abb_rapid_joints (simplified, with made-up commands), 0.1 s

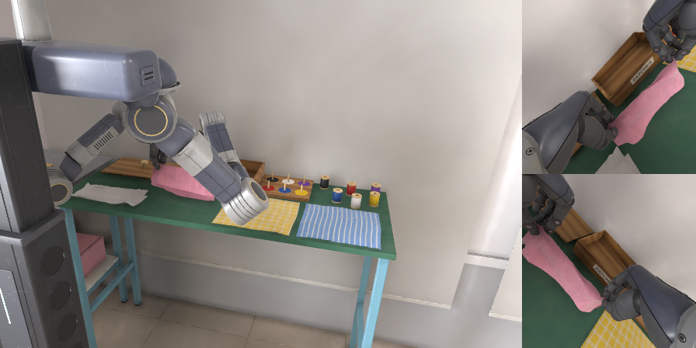R joints 62 44 -78 109 36 -76 17, 489 -197 114, 0 0 -100, 97 26 0, 0, tips 15 40 123, 22 52 125, 4 52 124, -13 47 122, -28 49 110. L joints -15 26 -19 99 -4 -89 19, 488 -7 115, 0 0 -100, -97 26 0, 0, tips 16 -34 124, 21 -49 125, 4 -47 125, -13 -47 121, -28 -49 109. Torso joints 597. Base. Camera -639 -610 631, 90 19 -40, 23 -97 4
T_ROB_R: MoveAbsJ [62.3,43.9,-77.9,109.0,35.8,-76.2,17.2], v10, fine, tool0;
T_ROB_R: g_MoveTo 0.0;
T_ROB_R: Set_thumb [14.9,39.9,122.8];
T_ROB_R: Set_index [21.5,52.4,125.4];
T_ROB_R: Set_middle [4.4,51.6,124.4];
T_ROB_R: Set_ring [-12.5,47.0,121.7];
T_ROB_R: Set_little [-27.8,49.0,109.7];
T_ROB_L: MoveAbsJ [-15.2,26.1,-18.7,99.3,-3.6,-88.9,18.6], v10, fine, tool0;
T_ROB_L: g_MoveTo 0.0;
T_ROB_L: Set_thumb [16.2,-33.8,123.5];
T_ROB_L: Set_index [21.5,-48.6,125.0];
T_ROB_L: Set_middle [4.1,-47.0,125.3];
T_ROB_L: Set_ring [-12.7,-46.9,121.5];
T_ROB_L: Set_little [-28.0,-49.3,109.3];
Set_torso [596.9];
Set_base [0.0,0.0,0.0];

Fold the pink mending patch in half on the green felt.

T_ROB_R: MoveAbsJ [66.9,40.1,-82.0,110.4,33.1,-74.6,15.4], v200, fine, tool0;
T_ROB_R: Set_thumb [16.5,52.5,117.8];
T_ROB_R: Set_index [20.3,43.2,121.7];
T_ROB_R: Set_middle [4.6,49.1,123.1];
T_ROB_R: Set_ring [-12.5,47.4,121.7];
T_ROB_R: Set_little [-27.6,49.4,109.7];
T_ROB_L: MoveAbsJ [-15.3,22.2,-19.3,100.5,-5.1,-86.6,19.2], v200, fine, tool0;
T_ROB_L: Set_thumb [17.1,-48.2,118.3];
T_ROB_L: Set_index [20.3,-41.3,121.7];
T_ROB_L: Set_middle [4.5,-41.3,123.2];
T_ROB_L: Set_ring [-12.7,-46.7,121.4];
T_ROB_L: Set_little [-27.9,-50.1,109.3];
